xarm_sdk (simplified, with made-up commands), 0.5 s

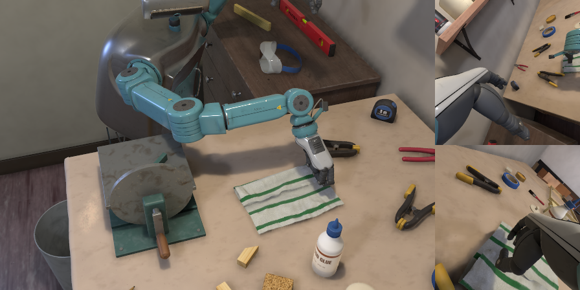R 716 -318 35, 2 10 -100, 71 -70 -5, 13, tips 17 27 107, 17 67 108, 6 44 74. L 534 -5 353, 0 0 -100, -100 0 0, 96, tips 15 12 123, 21 -106 124, 4 -106 125. Camera 784 -1177 902, -28 68 -67, 93 38 -1
right.set_servo_cartesian([716.5, -318.0, 35.0, -177.1, -4.9, 45.2])
right.set_gripper_position(113)
right.move_thumb(17.4, 27.4, 106.5)
right.move_index(17.2, 66.7, 107.9)
right.move_middle(6.1, 43.7, 74.1)
left.set_servo_cartesian([534.1, -5.4, 353.4, 180.0, 0.0, -90.0])
left.set_gripper_position(850)
left.move_thumb(15.2, 12.0, 123.1)
left.move_index(21.2, -105.7, 124.2)
left.move_middle(4.1, -106.2, 125.3)

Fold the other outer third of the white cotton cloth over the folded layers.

right.set_servo_cartesian([677.6, -396.2, 43.4, -185.1, -3.6, 45.4])
right.set_gripper_position(112)
right.move_thumb(17.3, 27.2, 106.6)
right.move_index(17.0, 66.7, 107.8)
right.move_middle(6.0, 43.8, 73.9)
left.set_servo_cartesian([533.9, -5.6, 353.6, 180.0, 0.0, -90.0])
